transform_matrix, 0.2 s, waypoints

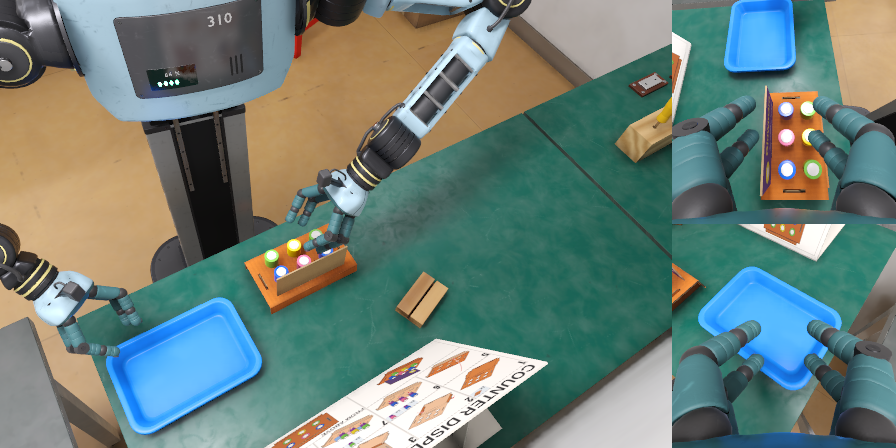R 359 -230 129, 53 53 -67, 71 -71 0, 40, tips 19 -28 131, 19 28 131, -19 28 131, -19 -28 131. L 294 116 157, 14 -72 -68, -99 -14 -6, 50, tips 19 33 131, 19 -33 131, -19 -33 131, -19 33 131. Base. Camera 749 -89 974, -47 27 -84, 37 92 9
right matrix: 0.474 0.706 0.526 0.359 0.471 -0.708 0.527 -0.230 0.744 -0.002 -0.668 0.129; gripper: 0.040; thumb: 0.019 -0.028 0.131; index: 0.019 0.028 0.131; middle: -0.019 0.028 0.131; ring: -0.019 -0.028 0.131
left matrix: 0.055 -0.988 0.142 0.294 -0.683 -0.141 -0.717 0.116 0.728 -0.057 -0.683 0.157; gripper: 0.050; thumb: 0.019 0.033 0.131; index: 0.019 -0.033 0.131; middle: -0.019 -0.033 0.131; ring: -0.019 0.033 0.131
base: 0.000 0.000 0.000

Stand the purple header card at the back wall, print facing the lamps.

right matrix: 0.473 0.706 0.526 0.359 0.471 -0.708 0.526 -0.230 0.744 -0.001 -0.668 0.129; middle: -0.019 0.029 0.131; ring: -0.019 -0.029 0.131
left matrix: 0.056 -0.988 0.142 0.306 -0.683 -0.141 -0.717 0.138 0.729 -0.057 -0.683 0.169
